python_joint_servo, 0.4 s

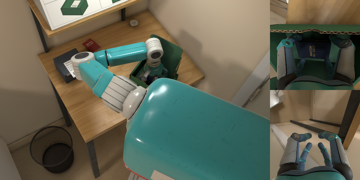R joints 0 28 -47 111 31 -43 28, 306 -56 782, 35 65 -67, 85 9 52, 28, tips 0 -21 123, 21 0 123, 0 21 123, -21 0 123. L joints 26 52 -39 118 62 -92 3, 355 263 884, -1 -12 -99, -62 78 -9, 94, tips 0 55 123, 52 0 124, 0 -52 124, -51 0 123. Torso joints 523. Base. Camera -366 101 2031, 47 16 -87, 42 -91 6
right.servo_j([0.006, 0.493, -0.819, 1.937, 0.546, -0.753, 0.492])
right.gripper.move(0.028)
right.move_thumb(0.000, -0.021, 0.123)
right.move_index(0.021, 0.000, 0.123)
right.move_middle(0.000, 0.021, 0.123)
right.move_ring(-0.021, 0.000, 0.123)
left.servo_j([0.460, 0.912, -0.674, 2.064, 1.085, -1.614, 0.048])
left.gripper.move(0.094)
left.move_thumb(0.000, 0.055, 0.123)
left.move_index(0.052, 0.000, 0.124)
left.move_middle(0.000, -0.052, 0.124)
left.move_ring(-0.051, 0.000, 0.123)
torso.move(0.523)
base.move(0.000, 0.000, 0.000)

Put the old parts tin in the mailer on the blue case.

left.servo_j([0.483, 0.930, -0.645, 2.111, 1.127, -1.662, 0.095])
left.gripper.move(0.077)
left.move_thumb(0.000, 0.043, 0.123)
left.move_index(0.044, 0.000, 0.124)
left.move_middle(0.000, -0.044, 0.123)
left.move_ring(-0.044, 0.000, 0.123)
